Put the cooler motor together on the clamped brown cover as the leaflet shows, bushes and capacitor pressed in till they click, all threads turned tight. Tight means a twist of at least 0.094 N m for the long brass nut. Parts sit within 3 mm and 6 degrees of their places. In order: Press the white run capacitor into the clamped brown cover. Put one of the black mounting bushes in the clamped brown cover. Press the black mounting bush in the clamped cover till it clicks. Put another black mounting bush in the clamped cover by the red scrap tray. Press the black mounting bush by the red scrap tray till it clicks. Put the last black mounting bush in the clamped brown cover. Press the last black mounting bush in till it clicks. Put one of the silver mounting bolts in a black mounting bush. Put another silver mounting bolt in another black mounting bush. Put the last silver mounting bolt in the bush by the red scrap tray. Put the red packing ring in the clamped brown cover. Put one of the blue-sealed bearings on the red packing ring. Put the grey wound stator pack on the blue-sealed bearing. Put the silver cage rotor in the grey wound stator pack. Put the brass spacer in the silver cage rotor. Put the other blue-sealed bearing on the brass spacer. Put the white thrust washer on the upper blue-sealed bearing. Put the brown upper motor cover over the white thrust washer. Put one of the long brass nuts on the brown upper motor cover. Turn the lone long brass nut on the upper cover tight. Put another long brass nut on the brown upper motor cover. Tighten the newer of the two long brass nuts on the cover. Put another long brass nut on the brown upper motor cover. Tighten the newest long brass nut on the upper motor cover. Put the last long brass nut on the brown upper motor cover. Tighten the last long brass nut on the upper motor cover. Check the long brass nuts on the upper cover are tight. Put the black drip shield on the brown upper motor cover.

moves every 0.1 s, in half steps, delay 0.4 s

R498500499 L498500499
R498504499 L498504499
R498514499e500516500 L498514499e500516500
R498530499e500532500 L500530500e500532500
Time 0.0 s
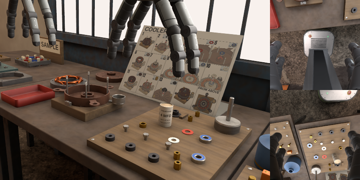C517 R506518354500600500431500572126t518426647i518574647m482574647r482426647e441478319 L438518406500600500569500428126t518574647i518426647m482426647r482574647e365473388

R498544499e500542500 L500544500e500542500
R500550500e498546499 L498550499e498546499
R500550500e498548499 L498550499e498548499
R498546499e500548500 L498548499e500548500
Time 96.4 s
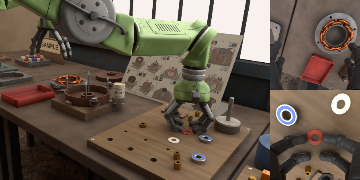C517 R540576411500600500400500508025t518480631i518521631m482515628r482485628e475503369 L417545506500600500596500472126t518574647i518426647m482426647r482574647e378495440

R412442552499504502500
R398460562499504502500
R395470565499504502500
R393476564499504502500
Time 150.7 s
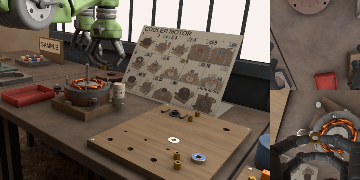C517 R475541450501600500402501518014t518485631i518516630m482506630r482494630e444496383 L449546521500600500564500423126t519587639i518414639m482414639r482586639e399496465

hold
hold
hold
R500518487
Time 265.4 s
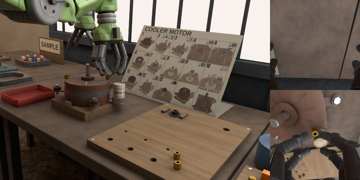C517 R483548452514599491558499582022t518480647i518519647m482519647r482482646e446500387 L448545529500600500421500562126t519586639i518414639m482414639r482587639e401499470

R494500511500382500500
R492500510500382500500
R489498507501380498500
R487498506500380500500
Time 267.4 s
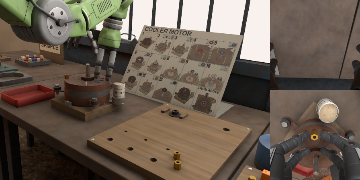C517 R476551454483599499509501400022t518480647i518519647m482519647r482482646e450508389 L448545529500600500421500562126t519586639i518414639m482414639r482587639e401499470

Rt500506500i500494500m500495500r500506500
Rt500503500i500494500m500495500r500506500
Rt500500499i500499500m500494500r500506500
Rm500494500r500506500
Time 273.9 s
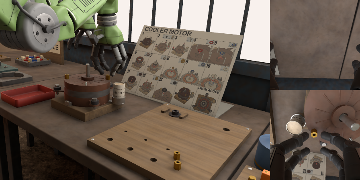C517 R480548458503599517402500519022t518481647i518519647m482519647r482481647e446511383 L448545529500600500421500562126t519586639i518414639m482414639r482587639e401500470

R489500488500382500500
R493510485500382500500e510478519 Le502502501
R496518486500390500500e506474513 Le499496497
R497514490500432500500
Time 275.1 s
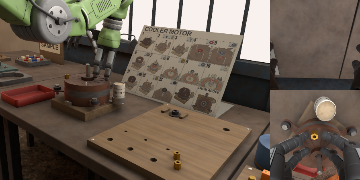C517 R475551454482598500498500400022t518481647i518519647m482519647r482481647e450507388 L448545529500600500421500562126t519586639i518414639m482414639r482587639e401500470

Ri500495500m500495500r500505500
Ri500499500m500494500r500505500
Rm500494500r500505500
R501500498i500501499m500494499r500505499
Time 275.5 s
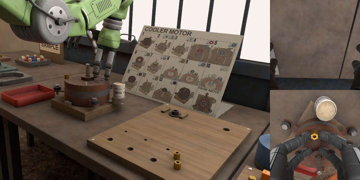C517 R475551454482598500498500400012t518486647i518514647m482514647r482486647e450507388 L448545529500600500421500562126t519586639i518414639m482414639r482587639e401500470

R500500500500508500500t500506498i500493498m500495498r500505498
R501498504500550500500t500511496i500485494m500489494r500511494
R503498510503594499500t500515493i500478490m500483490r500518490
R507498509503614499500i500478490m500483490
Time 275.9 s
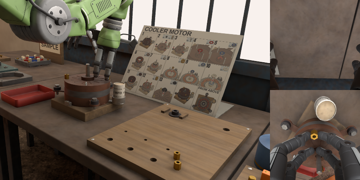C517 R475551454482598500498500400011t518486647i518513647m482507647r482492647e450507388 L448545529500600500421500562126t519586639i518414639m482414639r482587639e401500470

R510496508500618500500t500514494m500483491r500518491
R511496506500618500500m500483491
R513498505500618500500t501515493
R515498501500618500500
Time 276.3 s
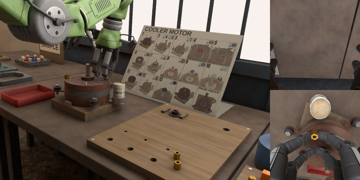C517 R476551456485598509453500412007t518488647i518511647m482505646r482494645e448508385 L448545529500600500421500562126t519586639i518414639m482414639r482587639e401500470

R514496496500618500500
R513498492500618500500
R512498489500618500500
R511498487500618500500
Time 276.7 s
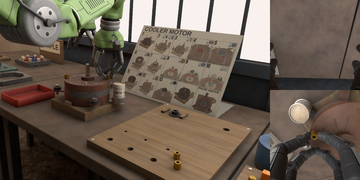C517 R479551459496598517402500480007t518488647i518511647m482505645r482494645e446507381 L448545529500600500421500562126t519586639i518414639m482414639r482587639e401500470

R508498484500618500500
R504498482500618500500e503486516
R502498482499618502500
R498498482499618502500
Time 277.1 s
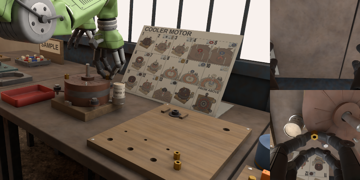C517 R483551458511598514422499563007t518488647i518511647m482505645r482494645e444505380 L448545529500600500421500562126t519586639i518414639m482414639r482587639e401500470

R494498481497618501500
R491498484499618502500
R488498485499618502500
R486498486499620502500
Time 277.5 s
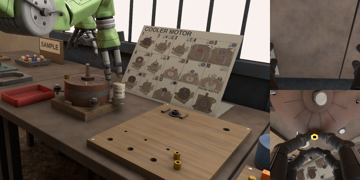C517 R484551455517598503489499599007t518488647i518511647m482505645r482494645e444502382 L448545529500600500421500562126t519586639i518414639m482414639r482587639e401500470

R484498490499618502500e514472522
R483498494499618502500e513482517 Le502502501
R482498498500618500500e512490513
R483498500500618500500
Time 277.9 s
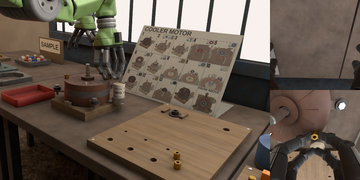C517 R483551451511599487577499564007t518488647i518511647m482505645r482494645e447493388 L448545529500600500421500562126t519586639i518414639m482414639r482587639e401500470

R484498503501610503500e510494501
R490498503501570503500e506504500 Le500496500
hold
R498498499500504500500
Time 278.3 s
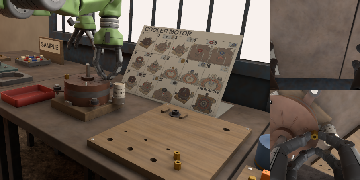C517 R480551450499599483600500492007t518488647i518511647m482505645r482494645e448490390 L448545529500600500421500562126t519586639i518414639m482414639r482587639e401500470

hold
hold
R498496499t500511496i500483493m500487494r500513494
Rt500504499i500494498m500495498r500505498
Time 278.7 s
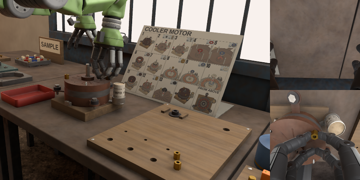C517 R477551451490599486582501442007t518488647i518511647m482505645r482494645e450490390 L448545529500600500421500562126t519586639i518414639m482414639r482587639e401499470

R498494499t500499500i500501500m500501500r500499500
R498490499r500499500
R499486497t500498499i500501499m500501499r500498499
R499484496500492500500t500497499i500501499m500502499
R506488496500454500500t500494500i500504499m500507500r500493500
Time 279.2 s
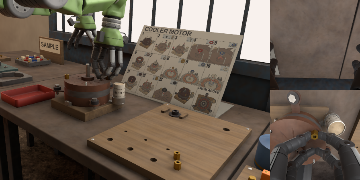C517 R477551451490598486582500442009t518487647i518512647m482506646r482494646e450490390 L448545529500600500421500562126t519586639i518414639m482414639r482587639e401499470

R510496495500412500500i500505500m500511501r500490501
R512500496501392498500t500498500
R514500496501388498500e491538497 Le502498501
R513498498500386500500m500503500
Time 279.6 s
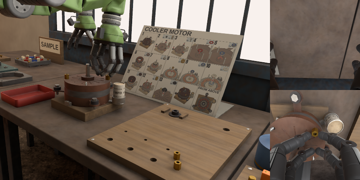C517 R478548451491599486585501448014t518484646i518514647m482508645r482491645e450488390 L448545529500600500421500562126t519586639i518414639m482414639r482587639e401499470

R512498502500388500500r500499500
R511498506501386498500m500501500
R508500507501386498500
R506500508500388500500
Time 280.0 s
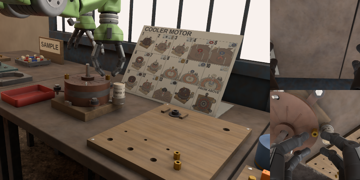C517 R481548451504599484597500524021t518481646i518519647m482518646r482482646e448493390 L448546529500600500421500562126t519586639i518414639m482414639r482587639e401499470

R503500510500386500500
R502500511501386498500
R498500512501388498500
R496498511501388498500
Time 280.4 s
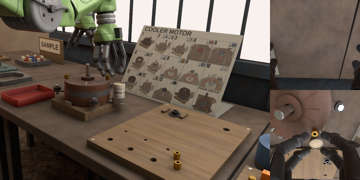C517 R483548453515599493546499589021t518481646i518519647m482519646r482482646e446502387 L448545529500600500421500562126t519586639i518414639m482414639r482587639e401499470

R492498510500386500500
R488498509500386500500
R489500507501386498500
R488500504501388498500
